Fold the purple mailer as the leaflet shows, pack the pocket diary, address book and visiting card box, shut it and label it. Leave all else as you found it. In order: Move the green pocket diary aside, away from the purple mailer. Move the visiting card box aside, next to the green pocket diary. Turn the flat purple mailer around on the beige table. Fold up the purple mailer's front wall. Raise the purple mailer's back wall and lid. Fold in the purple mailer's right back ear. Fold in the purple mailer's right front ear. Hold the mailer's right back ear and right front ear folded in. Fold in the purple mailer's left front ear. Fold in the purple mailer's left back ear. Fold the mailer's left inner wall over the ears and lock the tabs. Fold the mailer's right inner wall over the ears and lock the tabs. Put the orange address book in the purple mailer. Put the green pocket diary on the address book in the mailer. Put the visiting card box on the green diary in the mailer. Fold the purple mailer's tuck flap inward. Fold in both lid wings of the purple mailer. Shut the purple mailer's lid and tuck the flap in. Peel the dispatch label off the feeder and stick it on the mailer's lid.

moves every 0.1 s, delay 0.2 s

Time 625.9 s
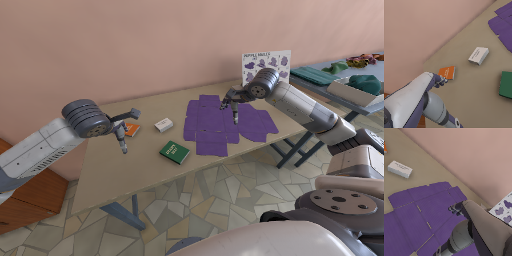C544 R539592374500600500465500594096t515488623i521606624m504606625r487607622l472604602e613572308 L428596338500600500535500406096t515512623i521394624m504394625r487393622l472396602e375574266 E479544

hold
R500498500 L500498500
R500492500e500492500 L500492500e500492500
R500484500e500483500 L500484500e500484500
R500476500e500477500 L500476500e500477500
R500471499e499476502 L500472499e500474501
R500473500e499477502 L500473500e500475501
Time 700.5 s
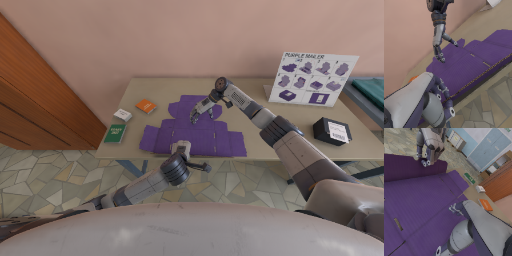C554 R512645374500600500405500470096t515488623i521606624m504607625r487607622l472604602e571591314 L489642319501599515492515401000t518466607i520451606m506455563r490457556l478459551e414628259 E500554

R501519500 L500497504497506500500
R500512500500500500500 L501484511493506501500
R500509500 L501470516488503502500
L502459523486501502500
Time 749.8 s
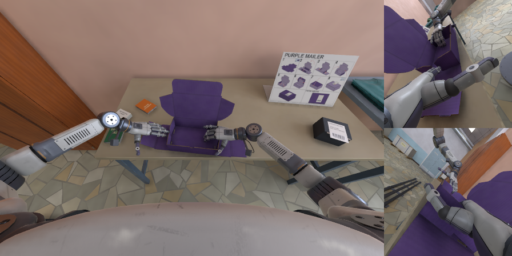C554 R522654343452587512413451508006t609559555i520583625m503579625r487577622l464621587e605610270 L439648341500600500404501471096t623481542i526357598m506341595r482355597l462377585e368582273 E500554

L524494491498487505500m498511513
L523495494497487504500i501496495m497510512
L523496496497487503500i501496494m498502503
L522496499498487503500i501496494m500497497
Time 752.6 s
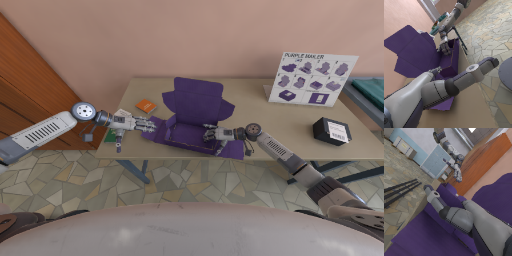C554 R522655343452587511413451508007t608560559i519580626m502582627r487577622l457628577e605610270 L423633339511599502402511482096t623482542i527356597m505347602r482353595l462377585e361573265 E500554

L448532512501509497500r500502502
L451536508501505499500r500502503
L459536504e507510509
L470533503
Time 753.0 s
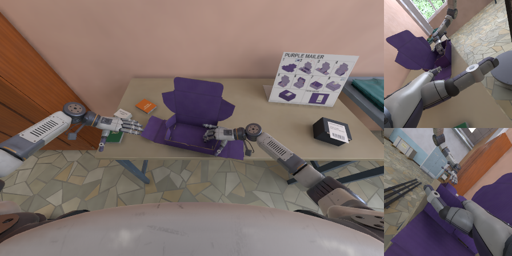C554 R522655343452587511413451508007t608560559i519580626m502582627r487577622l457628577e605610270 L403644343518598501402518495096t623482542i527356596m505347602r482354596l462377585e365579269 E500554

L481523502r500501500
L491513502r500499499
Lr500500499
hold
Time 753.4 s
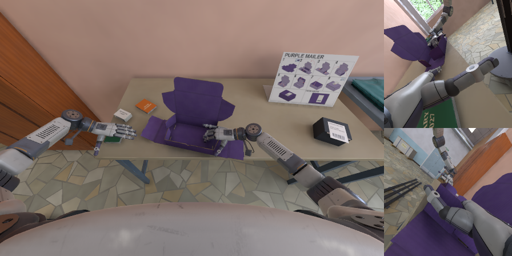C554 R522655343451587511413451508007t608560558i519580626m502582627r487577622l457628577e605610270 L395653344518598501402518496096t623481542i527356596m505347602r482355597l462377585e367582271 E500554

hold
R501513500 L504493512499502502500
R501514500 L510486523499505504500
R500515500 L519479534500507505500
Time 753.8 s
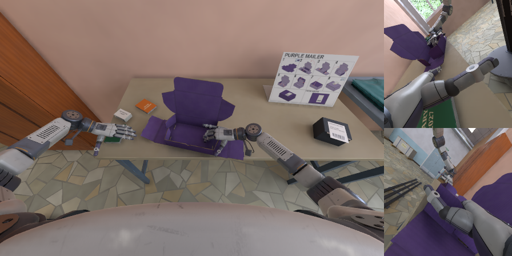C554 R522655343452587511413451508007t608560559i519580626m502582627r487577622l457628577e605610270 L395653345517599501401517496096t623482542i527356596m505347602r482355597l462377585e367582272 E500554

L527478539500508507500
Ri503505498m504499497l504495508 L538484538500505508500
Ri505506498m506500497l506493510 L547492533500502508500
R500514500i506506498l507493510 L554500525500498507500
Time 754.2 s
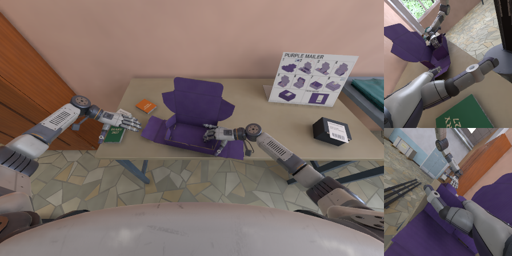C554 R522655343451587511414450508008t608560559i520581626m502583626r487577622l458627579e605610270 L404645358508600500400508505096t623481542i527356596m505347602r482355597l462377585e374582285 E500554

Ri504504499m504495499 L556503517500496505500e515503517
Ri500500501m501492500l500498501 L554506507500494503500
Ri497497501m498491501r501500501l494503496 L549508498500493502500
L544509487500492500500
